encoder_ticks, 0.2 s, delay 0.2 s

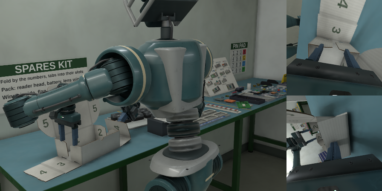R joints 13 34 -11 95 -88 86 -165, 418 -175 879, 0 84 -54, 1 -54 -84, 0. L joints 66 39 -80 109 69 -90 159, 416 136 892, 4 -1 -100, 100 2 4, 67. Torso joints 425. Base. Camera -562 891 1346, 60 -77 -22, -79 -61 -2
2196,2439,1919,3127,1044,3022,170,0,2795,2493,1143,3291,2831,1024,3859,67,425,0,0,2048

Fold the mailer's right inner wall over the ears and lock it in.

2207,2452,1906,3119,1024,3026,174,5,2782,2485,1134,3256,2836,1034,3837,70,423,0,0,2048
